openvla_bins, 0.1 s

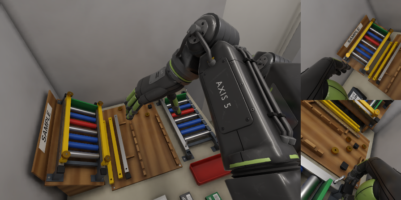R 63 -28 1052, 6 72 69, -95 26 -18, 18, tips 15 28 124, 23 62 125, 7 62 125, -10 43 56, -22 42 51. L 12 26 435, 7 72 69, 99 5 -14, 96, tips 15 12 123, 21 -106 124, 4 -106 125, -13 -107 122, -28 -104 102. Base. Camera 782, -6 -72 -70

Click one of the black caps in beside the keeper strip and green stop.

128 128 127 128 128 128 9 128 128 128 128 128 128 128 128 128 128 128 128 128 128 128 128 128 128 128 128 128 255 128 128 128 128 128 128 128 128 128 128 128 128 128 128 128 128 128 128
